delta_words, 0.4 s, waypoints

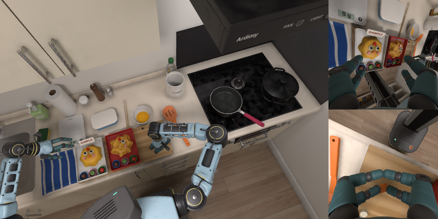R -76 1138 324, 9 99 -10, -74 0 -67, 0, tips 19 -7 108, 19 7 108, -19 13 109, -19 -13 109. L -561 951 268, 47 85 24, 75 -53 39, 86, tips 19 51 131, 19 -51 131, -19 -51 131, -19 51 131. Base. Camera 2061, -5 89 45, 100 5 0

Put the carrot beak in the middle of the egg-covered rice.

R left 72 up 29 near 4 cw 22t500501500i500499500m500498499r500502499 L right 0 open 1t500500500i500499500m500500500r500500500 B500500500
